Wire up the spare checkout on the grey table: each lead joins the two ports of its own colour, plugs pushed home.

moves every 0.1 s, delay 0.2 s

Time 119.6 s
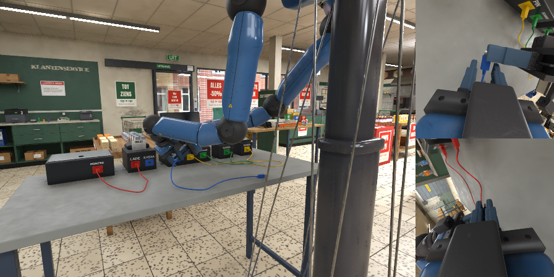C508 R461560502428557461550582528009e573500496 L466561496531577555572443539032e519517428

hold
hold
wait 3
R500499500500499500519
hold
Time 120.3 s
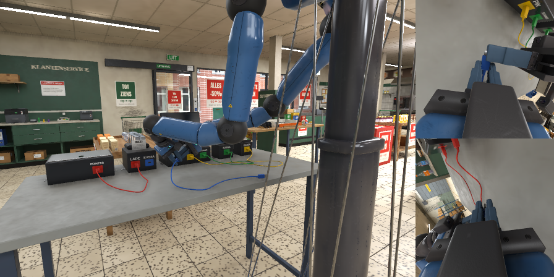C508 R461560502428557461550582528009e573500496 L466561496531577555572443539016e519517428

hold
hold
hold
hold
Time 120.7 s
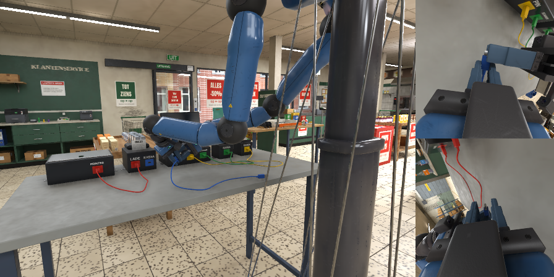C508 R461560502428557461550582528028e573499496 L466561496531577555572443539016e519517428

R503498502
R508494504
R515491506500502499500 L500500501
R521490508501505497500
R525493506503508495500 L498500501499500501500
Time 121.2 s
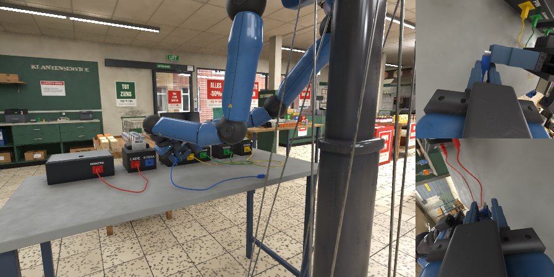C508 R464558503428558461551582528028e578503495 L466561496531577555572443539016e519517428

R526498501504511492500 L494501502498500503500
R526502498504514491500 L490502504497500505500
R525503498504515491500 L486503505496500507500
R525503499503515490500 L485504505496500507500
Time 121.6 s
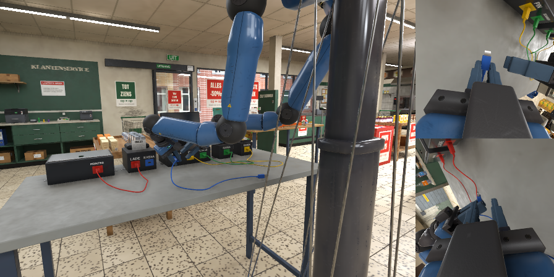C508 R475556505430566474562575523028e591511488 L464561497529579554574446540016e518517429

R526503499502515490500 L485504506496500507500
R527503499502515489500 L485504507496499508500
R527503498501515489500 L485504506496499508500
R526503497500514490500 L485503506496500507500
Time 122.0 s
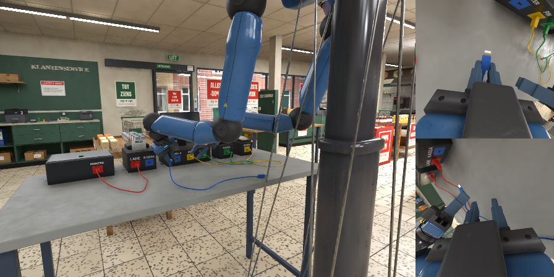C508 R487557504437577492577564509028e600514482 L458563500520585549579457543016e515516431

R527503497500514489500 L484502506496500507500
R527503497500515489500 L484503506495500508500
R527503497499515489500 L485504506495500508500
R528502497498515489500 L485503506496500507500
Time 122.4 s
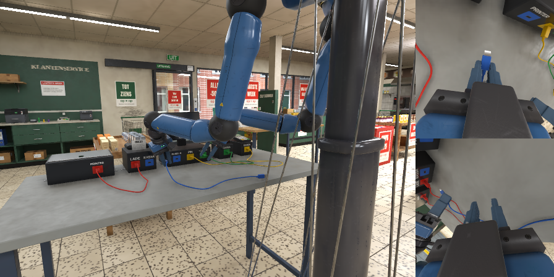C508 R499558502450587505586550491028e606516479 L451565503509589544583469546016e512515434

R528502496498514489500 L485503506496500507500
R528502496497514490500 L484503506496500508500
R528502496496515490500 L485503506496500507500
R528502495496515490500 L485503506496500507500
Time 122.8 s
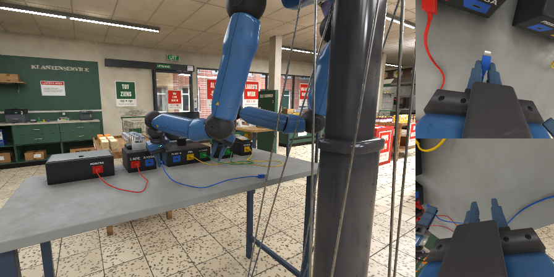C508 R511559500467594512588535469028e609516478 L444566506499593538586482547016e509514437

R527502494496514490500 L485503506496500508500
R527502495495514490500 L486503506496500507500
R528501495494515491500 L487502506497500505500
R528501494494515492500 L489502508498500504500
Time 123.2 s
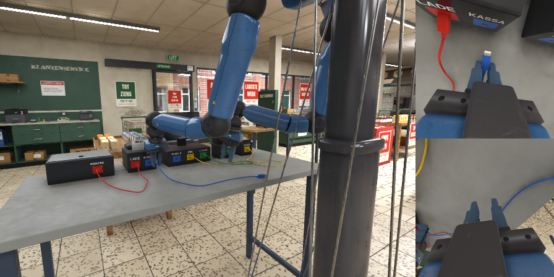C508 R524560497484598510583519448028e611517477 L437568509488594532588495548016e507513441

R528502494494515492500 L492502509
R529501494494516493500 L494502509
R530501494496516496500 L496502507
R530501494498517498500 L497501505
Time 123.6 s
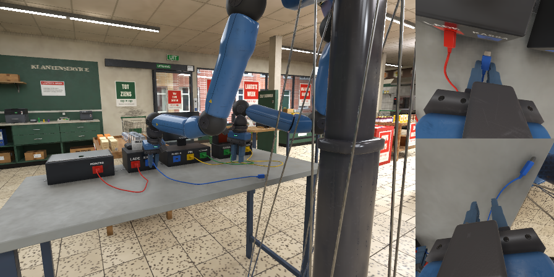C508 R536561494497600503569504428028e616517476 L433569513484594530588500548016e503511444

R530502494499517499500 L499499503
R529502494500517499500 L500499501
R529503494500517500500
R528505495500516500500
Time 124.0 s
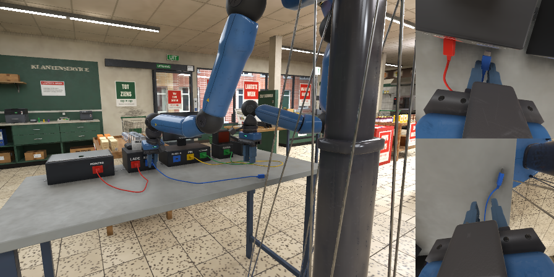C508 R549562491500600500548500412028e627517474 L432570516484594530588500548016e502511446

R525509496500515500500
R519511497500511500500
R512509498500506500500
R505505499500503500500
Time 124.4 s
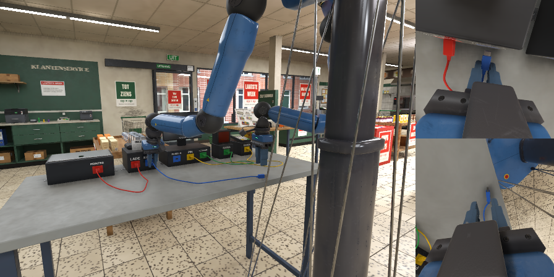C508 R561565489500600500526500403028e639516471 L432570515484594530588500548016e502511446

R501502499
hold
hold
hold
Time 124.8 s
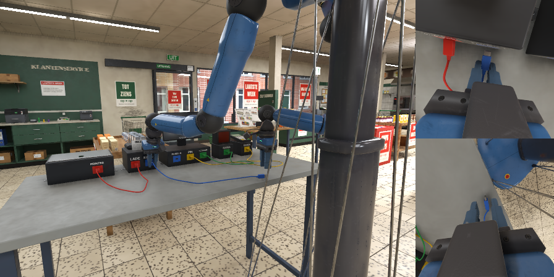C508 R563567488500600500522500402028e641516471 L432570515484594530588500548016e502511446

L499500501
L498500503
L497499504499499500500
L497499505
L497500506
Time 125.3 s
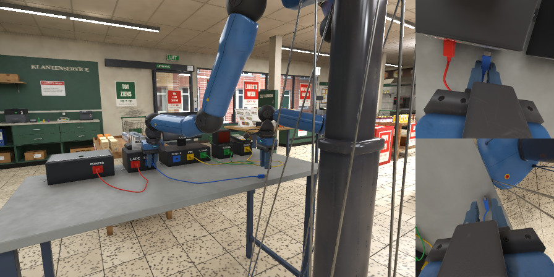C508 R563567488500600500522500402028e641516471 L431570516484594530588500548016e501510447

L497499505
L498500504
hold
hold
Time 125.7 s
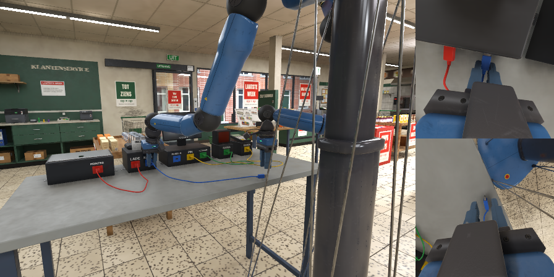C508 R563567488500600500522500402028e641516471 L431570517484594529587500549016e500509448

L496500506
L494500510
L493500512
L492500514
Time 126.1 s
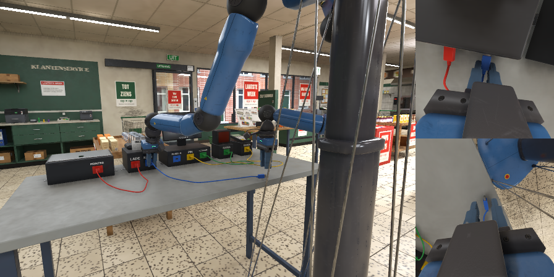C508 R563567488500600500522500402028e641516471 L430570518484594529587500549016e499508449

L492500513
hold
L494500509
L496500507
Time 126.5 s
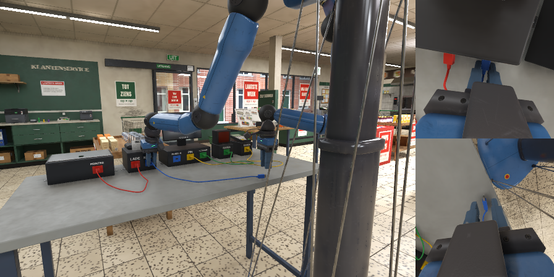C508 R564566487499600500522500402028e641516471 L430570519484595528587500549016e498507451

L498500503
L501500500
L501500500
hold
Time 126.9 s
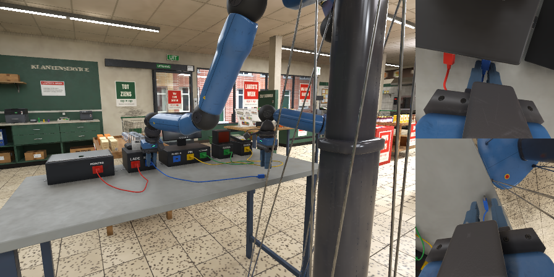C508 R563567488500600500522500402028e641516471 L430570519484594529587500549016e499509449

hold
R501505500 L501499501501501500516
R501510500
R501516500
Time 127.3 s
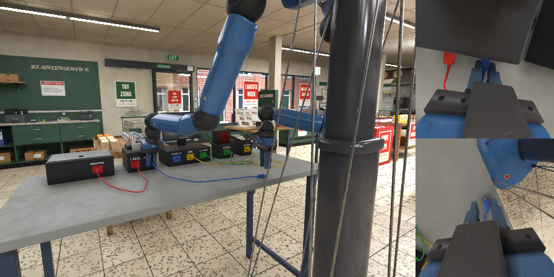C508 R563567488500600500522500402028e641516471 L430570519483594529587500549016e499509449

R500520500
R501517499
R500511499500500500500
R500505500
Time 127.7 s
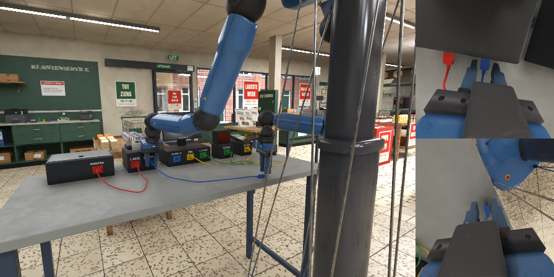C508 R563574488500600500522500402028e641516471 L430570519484594530588500548032e500509449

hold
hold
R500500500500500500472
hold
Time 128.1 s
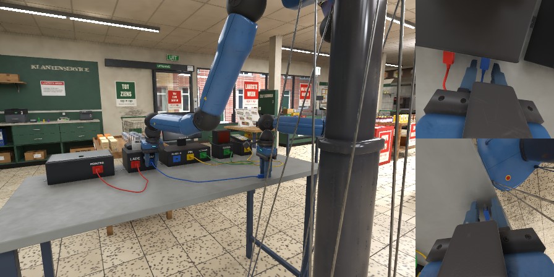C508 R563576488500600500522500402028e641516471 L430570519484594530588500548032e500509449

hold
hold
hold
hold
hold
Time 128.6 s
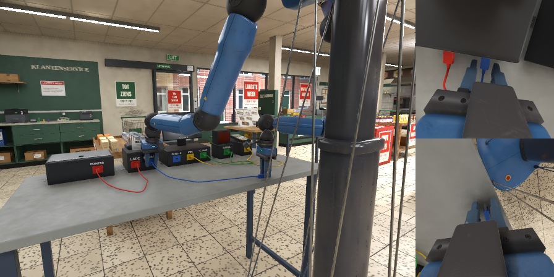C508 R563577488500600500522500402010e641516471 L430570519484594530588500548032e500509449

hold
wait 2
R500494500 L502494496
R499487500500499500500 L504488492
R494481501500496500500 L507482490
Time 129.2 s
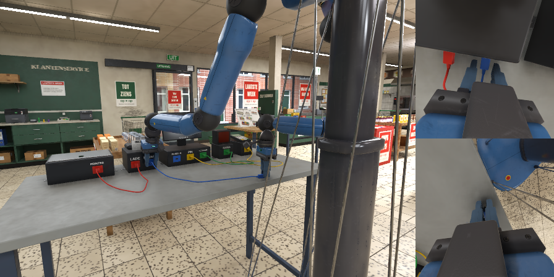C508 R563576488500600500522500402009e641516471 L430569518484594530588500548032e500509448

R488479503500492500500 L508480488
R480486505500487499500 L505485491
R475494506500484499500 L502494496
R472497507500483500500
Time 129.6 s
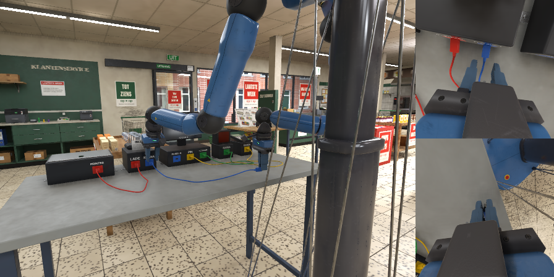C508 R558568490500600500534500406009e635517472 L433561514483594530588500548032e503511444

R471498508500482501500 L500500500
R472498508500482501500 L504499499500500499500
R473498507501482501500 L510498498501500497500
R473498507503483503500 L515498496503500495500
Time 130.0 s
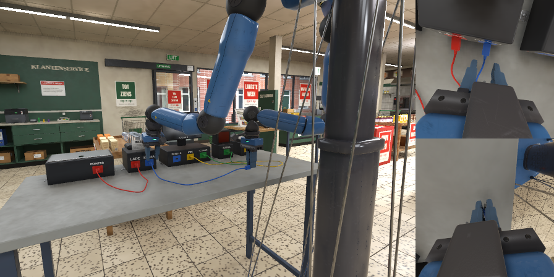C508 R545567494500600500558500419009e623518475 L433561513484594530588499548032e504512444

R473498508505484506500 L517498495504500495500
R473498508506484508500 L518498495504500494500
R473498507506484509500 L518498496503500494500
R474497507506485509500 L517498496503500494500
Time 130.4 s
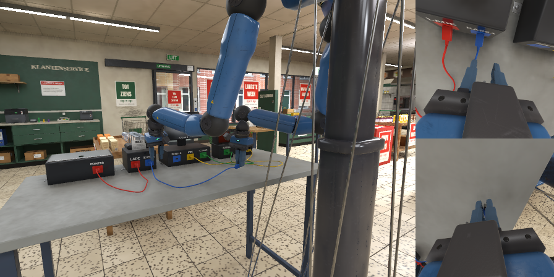C508 R533567497492600506577510437009e615517477 L441560511492593535587490548032e507513441

R474497507506485510500 L517498496504500494500
R474498507505485511500 L517498496504500495500
R474498506504485511500 L517498496503500495500
R474497505504485511500 L518498495503500494500
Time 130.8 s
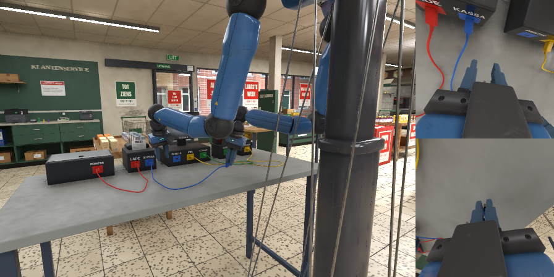C508 R521566501476596512587527458009e613517477 L448559509500592539586480547032e511515437

R473496506503485511500 L518498496503500494500
R473497505502485511500 L517498496503500494500
R474497505502485511500 L517498496504500494500
R474497505501485511500 L517498496504500494500
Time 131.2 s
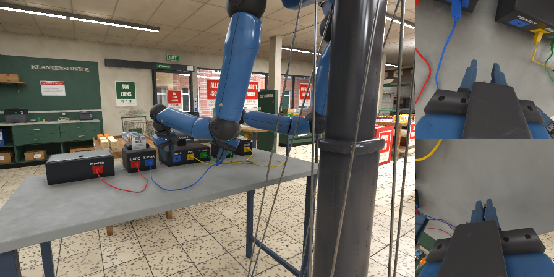C508 R509564504458590509588543481009e611517478 L456558507508590543584470546032e514516434

R474496504500485511500 L517497496503500495500
R475496504500485511500 L517498495503500495500
R475497504499485511500 L517498496504500494500
R475497503498485511500 L517498496503500494500
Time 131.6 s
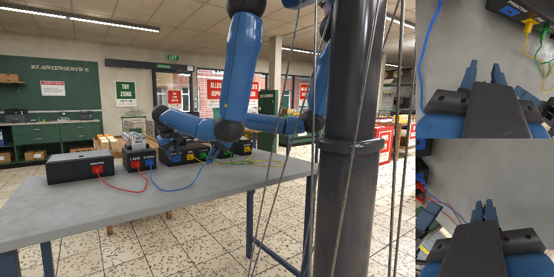C508 R498563506443582499582557502009e607516481 L463557505515587548581461545032e519517430

R475496503498485511500 L517497496503500494500
R475496503497484511500 L517497495504500494500
R476496502497484511500 L517498495504501494500
R476496502496485510500 L517498496503501495500
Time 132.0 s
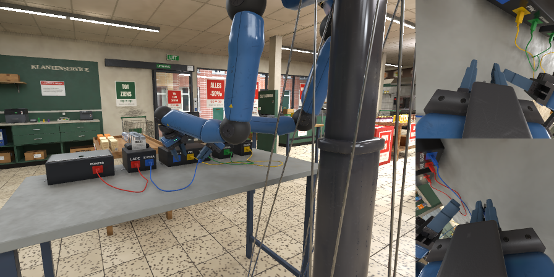C508 R486562508432571481569571518009e599513486 L471556502523582552576451543032e523517427

R478496502496486509500 L516497496503500495500
R483496502497489507500 L512498497502500496500
R490498501498493505500 L508499498502500497500
R496499501499496503500 L504499499
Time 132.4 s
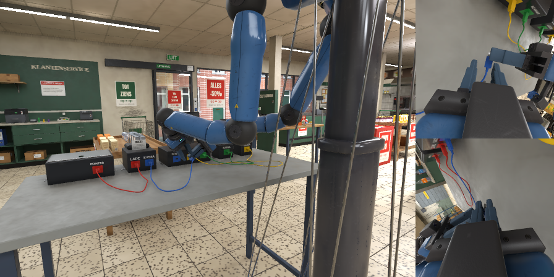C508 R477560510429560463553580527009e588508494 L478555500529578555573444540032e527517424

R499499500
hold
hold
L501503502
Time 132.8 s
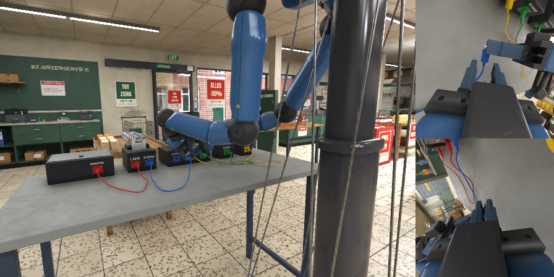C508 R476560510428557460550582528009e585507496 L479555500530577556572443540032e527518424

L503506504
L504509507500499500500
L504512509
L504511507500499500500
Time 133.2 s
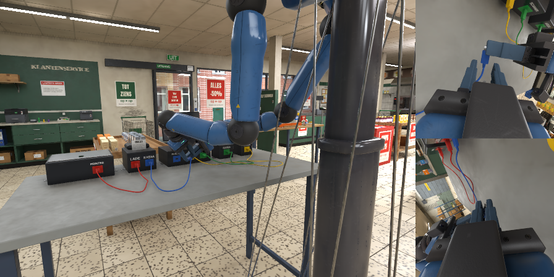C508 R476560510428558460550582528009e586507496 L480558502530577556572443540032e528518424

L503506505
L502503502
hold
hold
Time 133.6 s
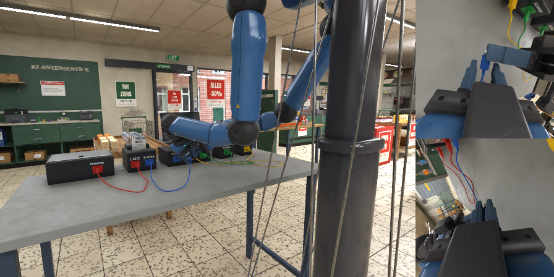C508 R476560510428558460550582528009e586507496 L481561504530577556571443541032e528518424

L500499500500500500468
L500500501
hold
hold
hold
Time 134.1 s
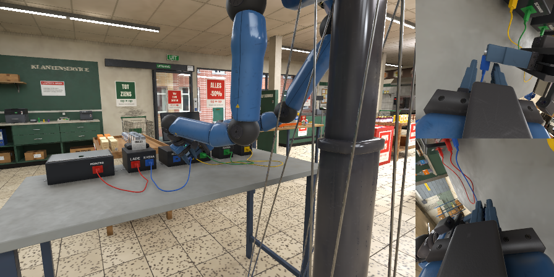C508 R476560510428558460550582528009e586507496 L481561504530577556571443541032e528518424

hold
hold
hold
R500500500500500500519
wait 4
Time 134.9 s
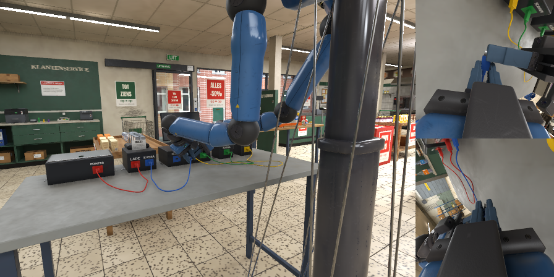C508 R476560510428558460550582528009e586507496 L481561504530577556571443541016e528518424

hold
hold
hold
R503497501
R507494504
